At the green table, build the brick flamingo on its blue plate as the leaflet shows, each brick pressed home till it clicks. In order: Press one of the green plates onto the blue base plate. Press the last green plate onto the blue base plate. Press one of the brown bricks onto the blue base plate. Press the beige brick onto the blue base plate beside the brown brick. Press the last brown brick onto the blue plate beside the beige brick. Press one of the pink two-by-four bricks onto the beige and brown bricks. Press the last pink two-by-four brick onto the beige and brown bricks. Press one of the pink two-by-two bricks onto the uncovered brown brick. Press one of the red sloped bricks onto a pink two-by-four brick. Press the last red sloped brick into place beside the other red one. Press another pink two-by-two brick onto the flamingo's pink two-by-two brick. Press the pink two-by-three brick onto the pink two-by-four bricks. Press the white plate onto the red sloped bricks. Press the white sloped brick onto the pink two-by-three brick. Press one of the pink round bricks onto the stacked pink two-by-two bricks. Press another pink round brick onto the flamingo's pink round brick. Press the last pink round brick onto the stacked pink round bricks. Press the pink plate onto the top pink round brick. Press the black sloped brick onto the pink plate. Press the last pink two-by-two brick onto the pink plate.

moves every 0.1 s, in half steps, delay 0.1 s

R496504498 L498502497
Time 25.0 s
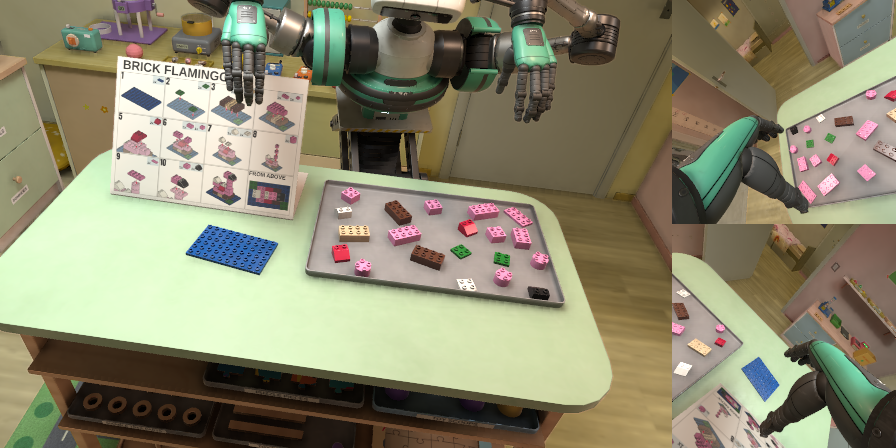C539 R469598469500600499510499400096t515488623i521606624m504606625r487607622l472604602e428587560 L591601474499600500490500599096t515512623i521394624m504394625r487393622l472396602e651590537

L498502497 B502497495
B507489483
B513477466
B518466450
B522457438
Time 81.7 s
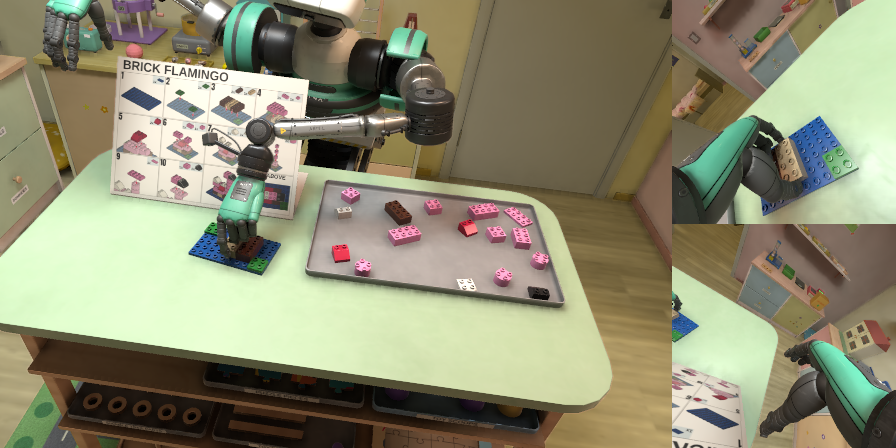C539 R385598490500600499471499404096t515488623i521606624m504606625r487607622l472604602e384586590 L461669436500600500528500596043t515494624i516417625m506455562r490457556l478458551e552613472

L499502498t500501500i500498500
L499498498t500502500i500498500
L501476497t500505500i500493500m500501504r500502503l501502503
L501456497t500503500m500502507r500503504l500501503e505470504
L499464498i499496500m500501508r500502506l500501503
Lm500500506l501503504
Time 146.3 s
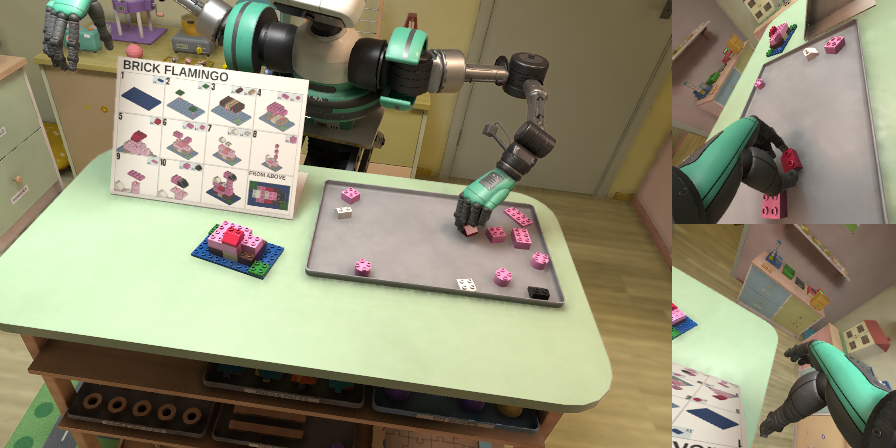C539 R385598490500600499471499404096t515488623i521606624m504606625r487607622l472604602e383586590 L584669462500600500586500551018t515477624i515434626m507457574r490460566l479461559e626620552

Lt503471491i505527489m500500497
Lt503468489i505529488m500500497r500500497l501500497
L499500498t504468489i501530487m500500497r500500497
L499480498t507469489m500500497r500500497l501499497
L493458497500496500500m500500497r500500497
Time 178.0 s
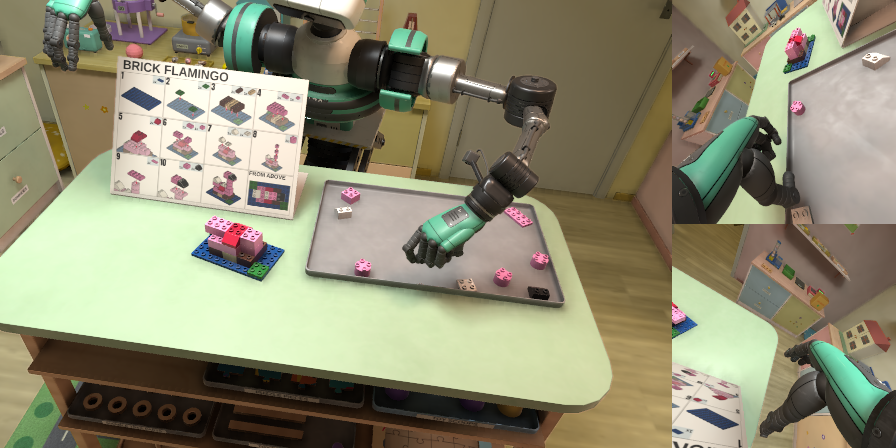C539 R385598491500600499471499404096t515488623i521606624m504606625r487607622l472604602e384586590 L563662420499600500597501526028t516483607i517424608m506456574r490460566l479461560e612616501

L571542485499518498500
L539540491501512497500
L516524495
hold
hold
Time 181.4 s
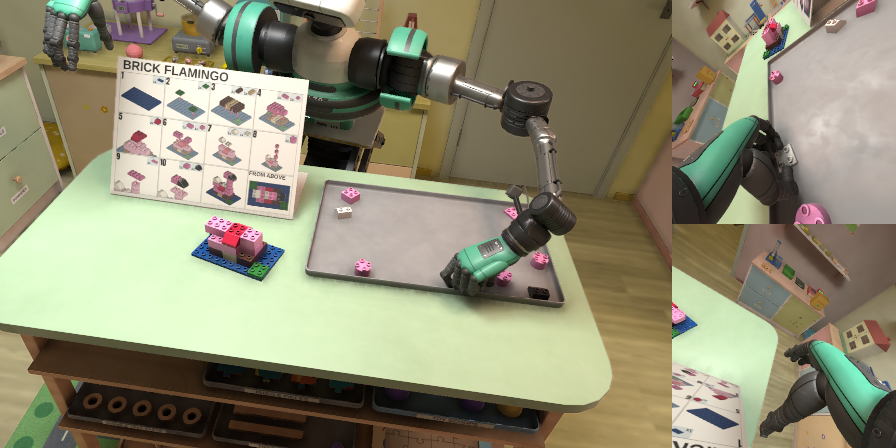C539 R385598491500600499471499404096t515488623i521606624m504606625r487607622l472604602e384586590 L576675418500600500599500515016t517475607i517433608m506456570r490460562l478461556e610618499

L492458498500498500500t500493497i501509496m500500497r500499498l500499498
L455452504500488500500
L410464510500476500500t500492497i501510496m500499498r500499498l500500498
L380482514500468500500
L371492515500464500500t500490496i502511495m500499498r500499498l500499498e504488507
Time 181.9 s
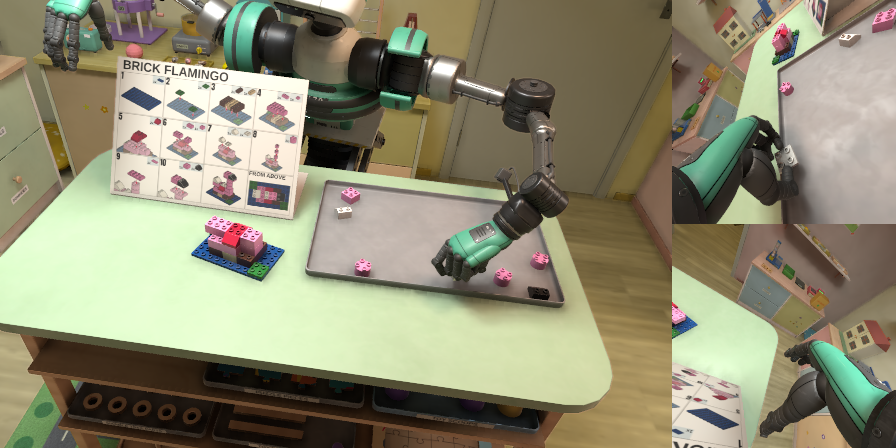C539 R385598491500600499471499404096t515488623i521606624m504606625r487607622l472604602e384586590 L564666420500600500596500526016t517475607i517434608m506456566r490459559l478459554e612616501

L368494517500464500500e495482496
L368488517498464501500e484480482
L368486517498464501500t500489495i502512494m500500498r499499498l500500499e477478474
L368480517498464501500e464472463
L369478516500464500500e454464458
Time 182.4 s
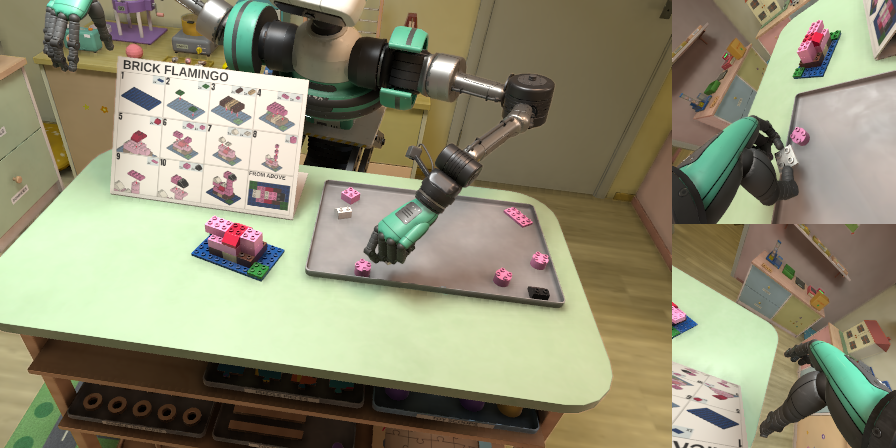C539 R385598490500600499471499404096t515488623i521606624m504606625r487607622l472604602e384586590 L530662424500600500584500555016t517475608i517434608m506455563r490457557l478458552e606611495

L369476516501464502500e438456451
L369480516501462502500e425454450
L369482516498462501500e412452451
L369486516498464501500e398452454
L368488517498464501500
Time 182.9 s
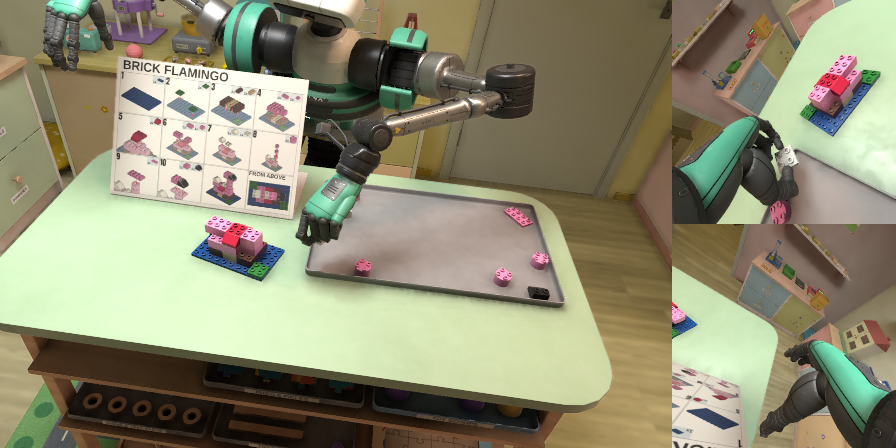C539 R385598490500600499471499404096t515488623i521606624m504606625r487607622l472604602e384586590 L496656429501600500562500578016t517475608i517434608m506455563r490457556l478459551e585599482

L368498517501464502500
L374502516501464502500
L398512513501470502500e388486486
L426516510498480501500e416486497
L461514505498490501500e458494500
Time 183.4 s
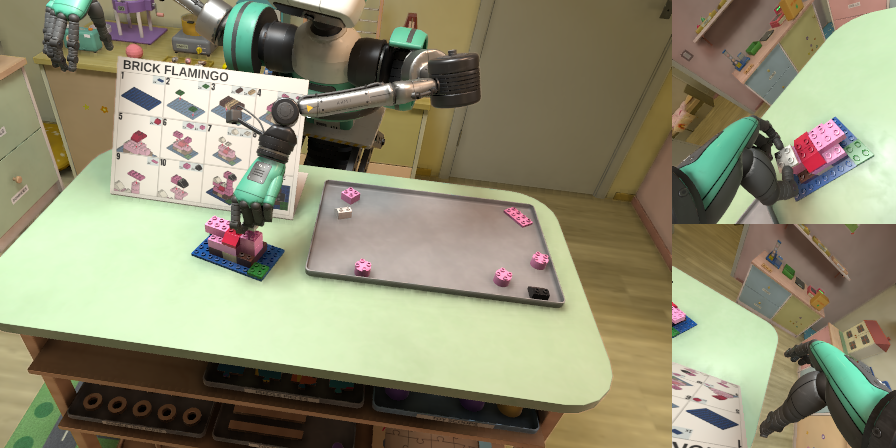C539 R385598490500600499471499404096t515488623i521606624m504606625r487607622l472604602e384586590 L466656433500600500538500593016t517475608i517434608m506455563r490457556l478459551e555595476

L486508499500496500500
hold
hold
hold
L500504500500506500500
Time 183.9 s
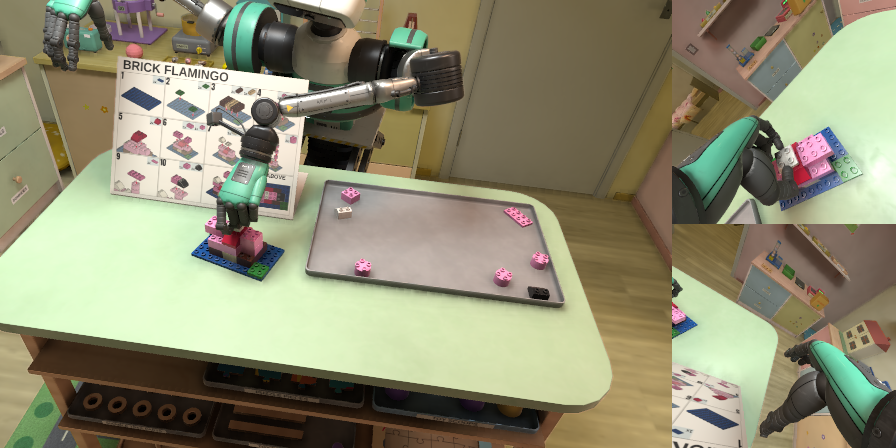C539 R385598490500600499471499404096t515488623i521606624m504606625r487607622l472604602e384586590 L463657433500600500535500594016t517475608i517434608m506455563r490457556l478459551e553595476

L500506500500510500500
L500508500500508500500
L499510498
L499514498
L499514498
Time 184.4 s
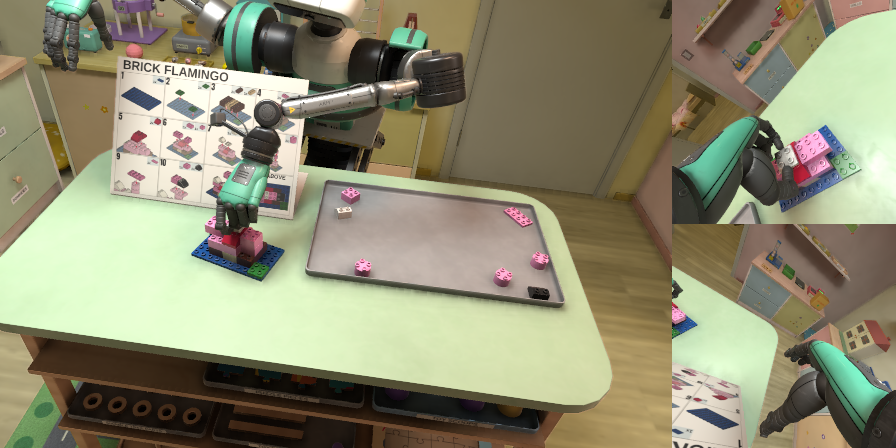C539 R385598490500600499471499404096t515488623i521606624m504606625r487607622l472604602e384586590 L463658434500600500539500592016t517475608i517434608m506455563r490457556l478459551e554596475

L499512498
hold
hold
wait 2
L499504498t499495498i501506498
L499502498t500500501i500501500
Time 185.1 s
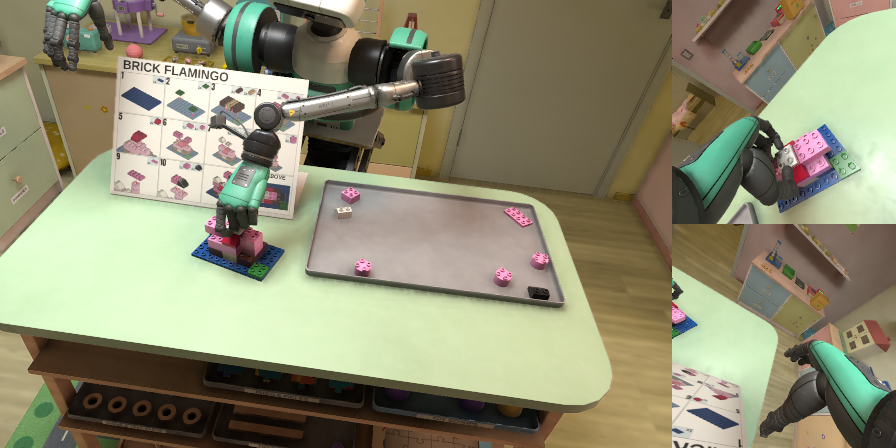C539 R385598491500600499471499404096t515488623i521606624m504606625r487607622l472604602e384586590 L463658434500600500539500592016t517475607i517434608m506455563r490457556l478459551e554597475

Lt500501500i500499500
L499500498t500502500i500498500
L500492500t500503500i500497500
L500484500t499504499i499494499m500501504r500502503l500500501
L501486497t499502499m500501506r501503504l501503503
Lm500500506r500501506l501502505
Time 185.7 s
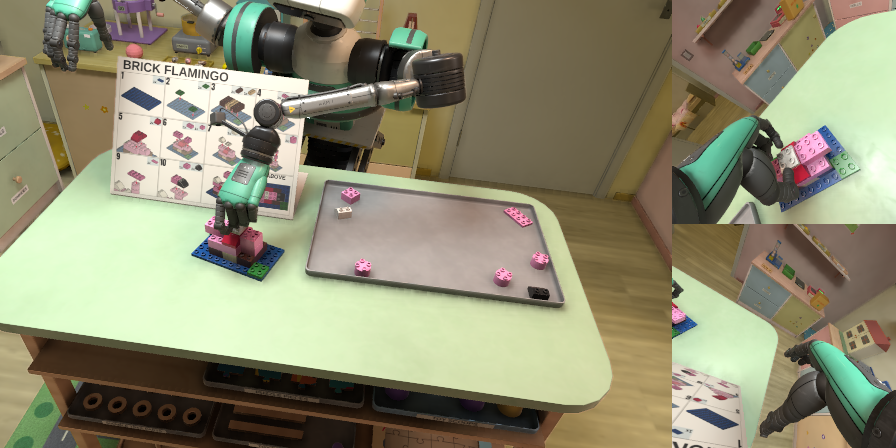C539 R385598490500600499471499404096t515488623i521606624m504606625r487607622l472604602e384586590 L463656434500600500539500592022t517479607i517429608m506456565r490459558l478459552e554596476

Li500499500m500500506r500500504l501501503
Lm500500505r500500502
Lm500501504r500500502l500500502
Lr500500502
Lt501497499i500503500m500500501r500500503l500500503
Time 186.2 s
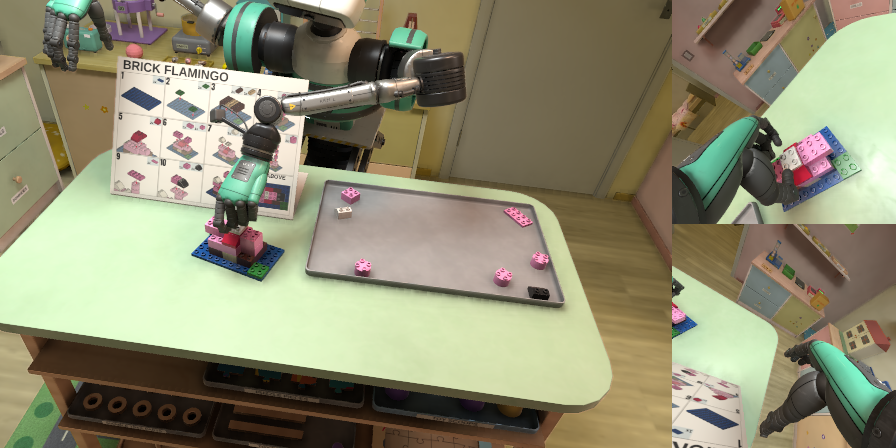C539 R385598490500600499471499404096t515488623i521606624m504606625r487607622l472604602e384586590 L463655434500600500539500592023t516480607i517427607m506457574r490459564l478461557e554595476

L501504497t501491499i501508500l501500502
L501504495t501488500i501512501
Li501511500
L502506496i501505500
Lt500496500i500503500
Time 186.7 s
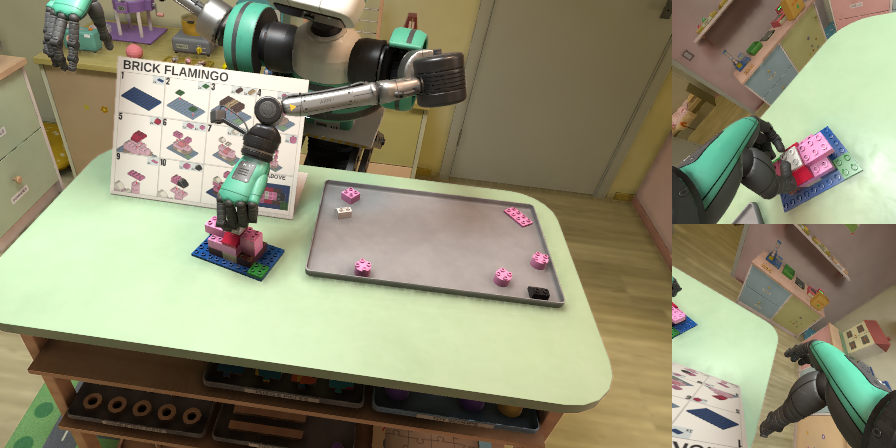C539 R385598490500600499471499404096t515488623i521606624m504606625r487607622l472604602e384586590 L463656433500600500539500592004t517467607i518440608m506456574r490459566l479461559e555596476

Lt500506499i501503499
L499504498t500503498i501505498m500500497r500500498l500500498
Lt500498500i500501500m499500500r500500501l500500501
Lt500497501i499499501m500500501r500500501l500500501
Lt500497501m500500502
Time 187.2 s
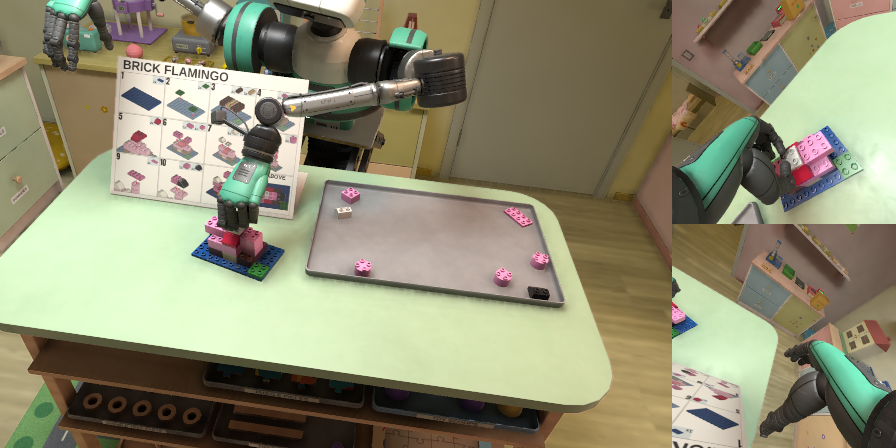C539 R385598490500600499471499404096t515488623i521606624m504606625r487607622l472604602e384586590 L463656433500600500539500592002t517467606i518442608m506457573r490460566l479461559e555596476

L499504498t500500499i500501499
Lt500498500i500499500
Li500499500
hold
L501508497
L501514497
L501520497
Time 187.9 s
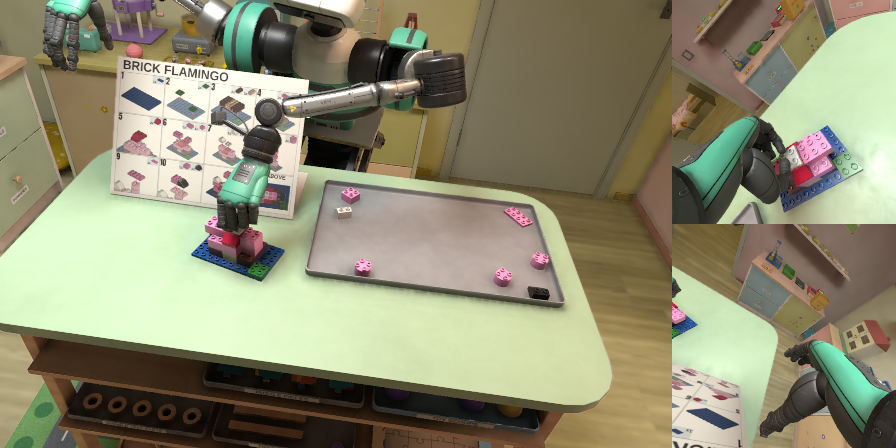C539 R385598490500600499471499404096t515488623i521606624m504606625r487607622l472604602e384586590 L463657433500600500539500592001t517464607i518441608m506457574r490459566l479461560e555596475

L499522498e500500500
L501526497t500501500e500500500
L499530498e502504499
L501532497t501502501e499504498
L501530497t501499501i500501500m500500499r500500499l500500499
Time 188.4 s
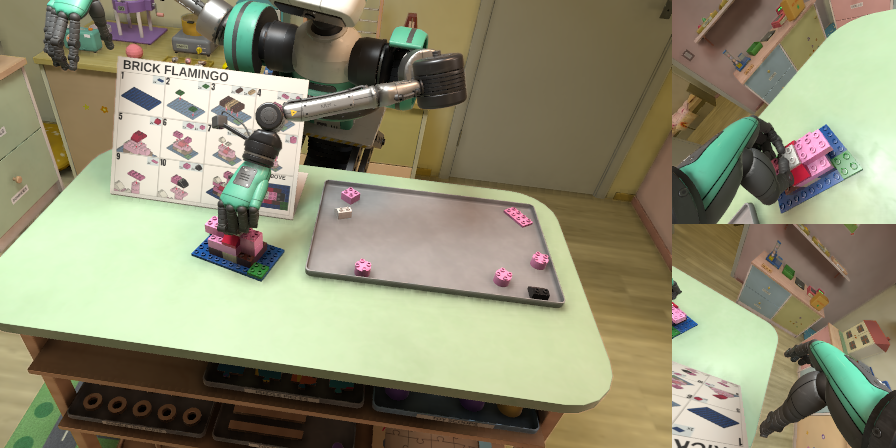C539 R385598491500600499471499404096t515488623i521606624m504606625r487607622l472604602e384586590 L463659433499600499539501592000t517464604i519442606m506457574r490459566l479461560e554597475

Lt501497501i500503500m500500497r500500497l501500497
hold
Lm500500497r500500497l501499497
L502512499t500500502i500501501l500500499
L502484499t500504503i499497502m500500501r500500501l500500501
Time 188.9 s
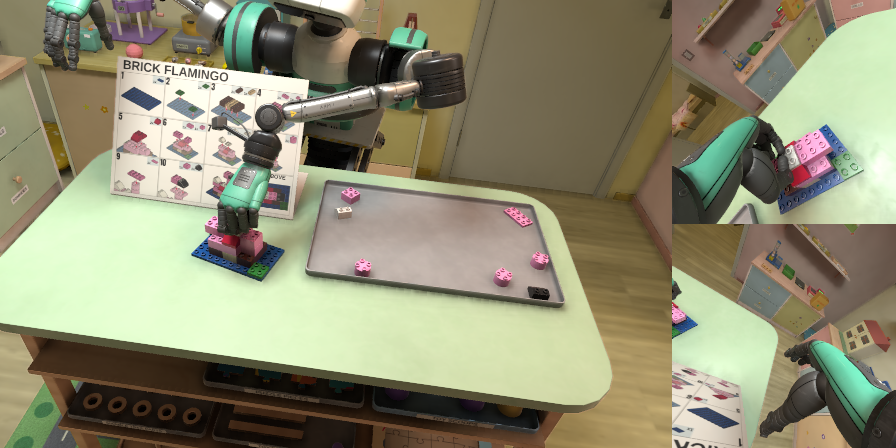C539 R385598491500600499471499404096t515488623i521606624m504606625r487607622l472604602e384586590 L463659433500600499539501592000t518461603i519444605m506456570r490459562l479460556e554597475

L501464497t500508503i499493502m500500502r500500502l500501502
L499454498t500509503i499492501m500500502r500500502l500501502
L500470500i499495501m500500502r500500502l500500502
Lt500503500m500500502r500500502
hold
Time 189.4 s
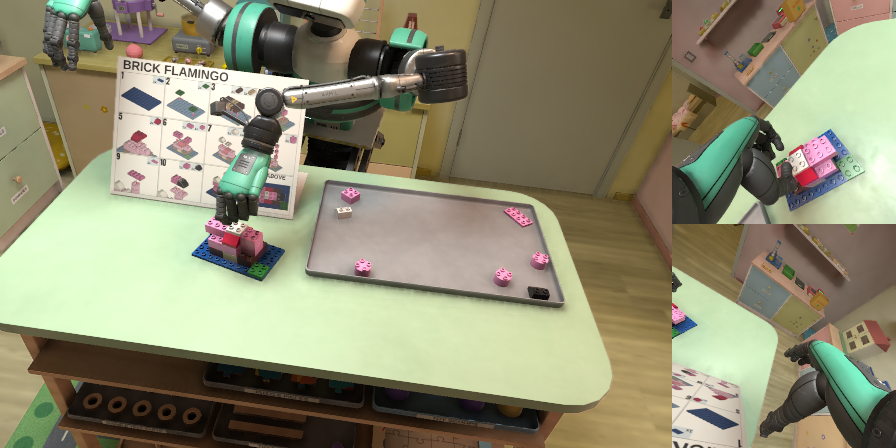C539 R385598491500600499471499404096t515488623i521606624m504606625r487607622l472604602e384586590 L463651433500600500539500592010t518471607i518435608m506457574r490460565l479461559e555594476

hold
hold
Lt500501501i500499502
Lt500507509i498491511
Lt501519517i497476517
Lt500530515i498468512
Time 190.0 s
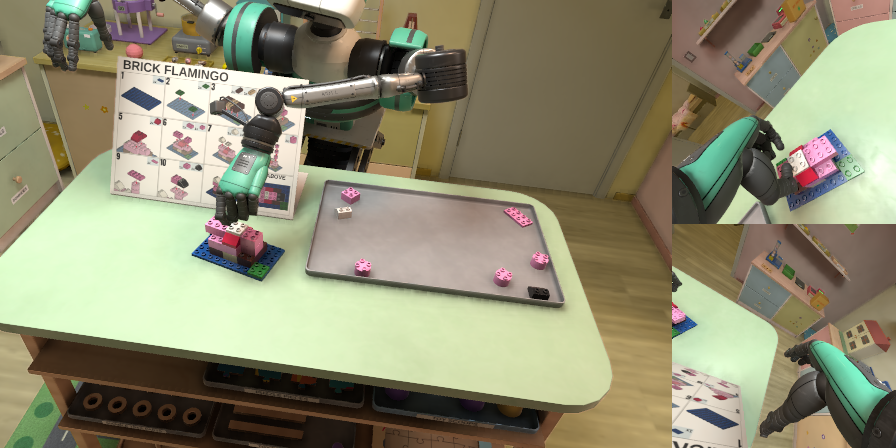C539 R385598490500600499471499404096t515488623i521606624m504606625r487607622l472604602e384586590 L463651433500600500539500592018t518475613i516428617m506456574r490460566l479461559e555594476

Lt499529508i500475504
Lt498522500
Lt498511498i501494498
hold
Li500497499
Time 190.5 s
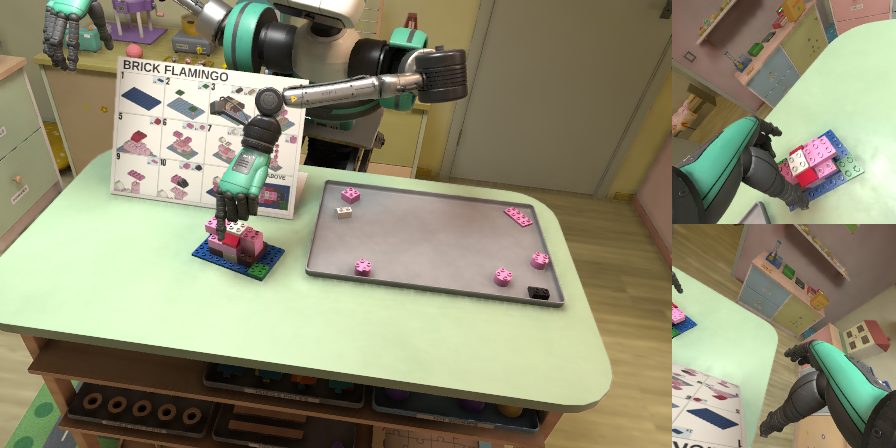C539 R385598490500600499471499404096t515488623i521606624m504606625r487607622l472604602e384586590 L463651433500600500539500592070t516511623i515398625m506456574r490460566l479461559e555594476

L503500501500506500500t499494501i499505500
L509492504500518500500t499489501i499511500e528494504
L517488509501536502500t499488501i500511500e543496505
L523492514501552502500t500488500i501506499e559506504
L528500518502564499500t500488500i500507500e565520503
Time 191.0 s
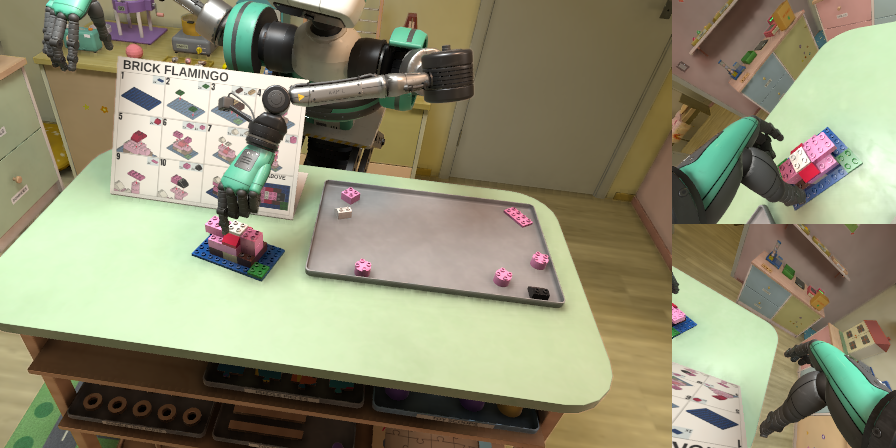C539 R385598491500600499471499404096t515488623i521606624m504606625r487607622l472604602e384586590 L465649435500600500555500584052t515500625i515410626m506456574r490460566l479461559e563595477

L530500519500568500500t500496500i500504500
L531504521500570500500t500499500i500501500
L531506521503570501500
L530506519503572501500t500495500i500504500m500500499r500500499
L530510519502572499500t500499500i500501500m499500500r499500500
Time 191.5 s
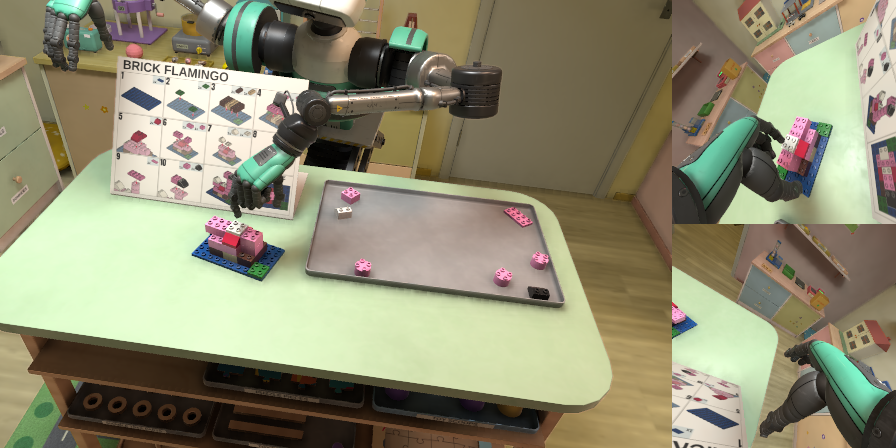C539 R385598490500600499471499404096t515488623i521606624m504606625r487607622l472604602e384586590 L473649441500600500593500538043t515493624i515413626m506456574r490460566l479461559e575604477

L530512519500572500500t500499500i500501500r499500500e516530500
L530514522500572500500t500494500i500506500m500500499r500500499l500500499
L531514521503572501500t500499500i500501500m501500500r501500500l501500500
L531516521502570499500t500495500i500505500m501500499r500500499l501500499
L530518519502570499500t500502500i500498500m500500501r500500501l500500501
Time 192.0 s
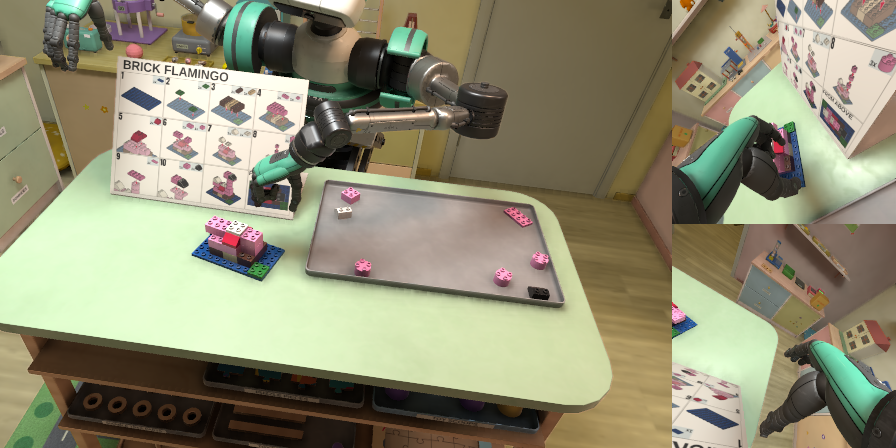C539 R385598490500600499471499404096t515488623i521606624m504606625r487607622l472604602e384586590 L481651446499600500597500475036t515488625i515418626m506456574r490460565l479461559e577613476

L529520520502572499500l500500501e479512492
L529520520502572499500e477506493
L530520519500572500500e477506493
L530518519500570500500e474508492
L531520521501570497500e475506494
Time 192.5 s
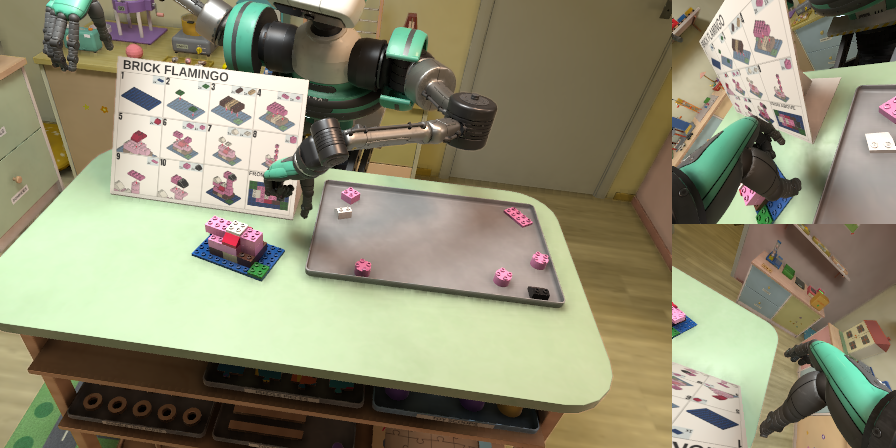C539 R385598490500600499471499404096t515488623i521606624m504606625r487607622l472604602e384586590 L489655452499600500564500423038t515489625i515417626m506456574r490460566l479461560e571616474

L530520519501570497500e475502494
L530520519501572497500e476502496
L530518519499570498500e481502495
L530514519500570500500e485496498
L530516522502570499500e488478500
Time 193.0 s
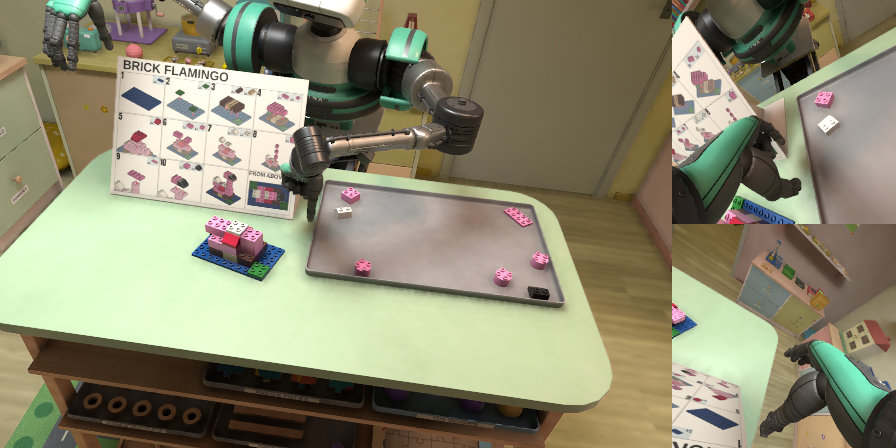C539 R385598490500600499471499404096t515488623i521606624m504606625r487607622l472604602e384586590 L497659458499600500507500400038t515489625i515417626m506456574r490460566l479461560e566618473

L529512520501570497500e489454502
L530510522499570498500e493442504
L531508521500570500500e494442506
L530504519502570499500e498434513
L530504519502570499500e497438514
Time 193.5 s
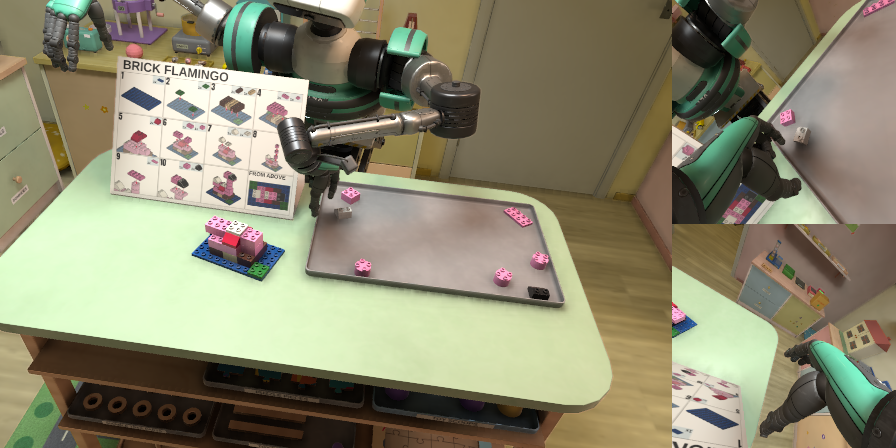C539 R385598490500600499471499404096t515488623i521606624m504606625r487607622l472604602e384586590 L505661464499600499446499416038t515489625i515417626m506456574r490460566l479461560e564605474

L529504520502570499500e506454513
L530508522502568499500e515474510
L528514518500560500500e517482509
L521520511500548500500e510480508
L511516507500532500500e503476510
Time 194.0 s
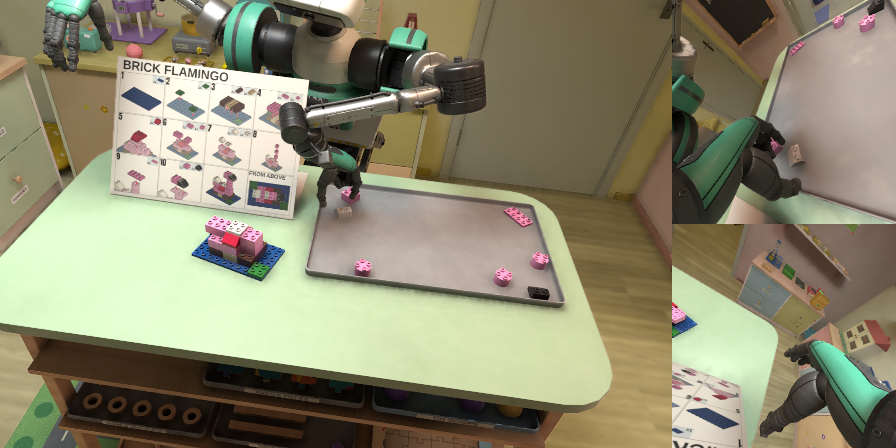C539 R385598490500600499471499404096t515488623i521606624m504606625r487607622l472604602e384586590 L513663469500600500409499459038t515489625i515417626m506456574r490460566l479461560e566597476

Le499484505
L500506500
hold
hold
hold
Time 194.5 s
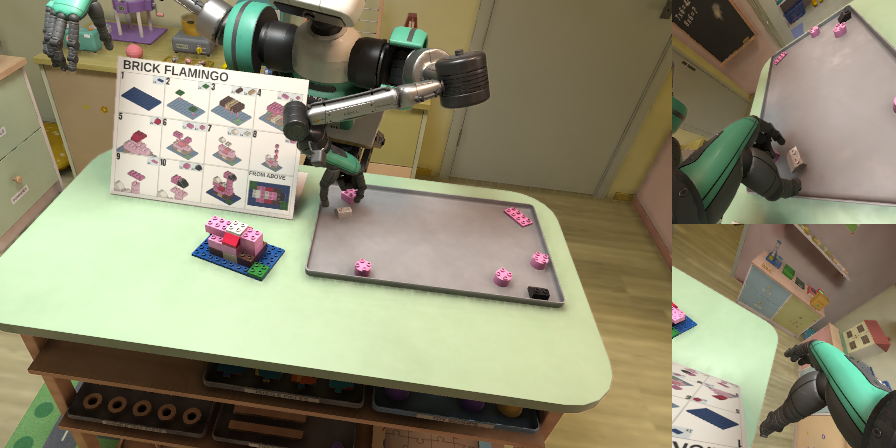C539 R385598490500600499471499404096t515488623i521606624m504606625r487607622l472604602e384586590 L514664470500600500405500469038t515489625i515417626m506456574r490460566l479461560e566595477

L505506504500502500500t500497500i500502500
L507510508t500495500i500504500
L506524506i500504500
L501534502t500496500i500505500
L500532500t500496500i500505500
